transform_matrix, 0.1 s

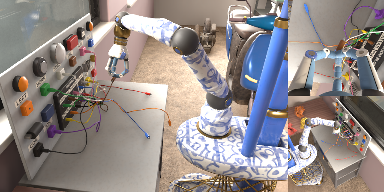R 527 -29 230, 14 26 -95, 99 -13 11, 0, tips 0 -7 133, 9 1 130, 0 7 134. Base. Camera 264 972 742, 11 -85 -51, -99 -13 1
matrix: 0.100 0.985 0.139 0.527 0.955 -0.134 0.264 -0.029 0.279 0.106 -0.954 0.230; gripper: 0.000; thumb: 0.000 -0.007 0.133; index: 0.009 0.001 0.130; middle: 0.000 0.007 0.134
base: 0.000 0.000 0.000

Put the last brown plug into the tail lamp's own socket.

matrix: 0.360 0.900 0.246 0.543 0.865 -0.420 0.273 -0.044 0.349 0.115 -0.930 0.246; gripper: 0.006; thumb: 0.000 0.007 0.122; index: -0.005 -0.003 0.119; middle: 0.017 -0.010 0.114
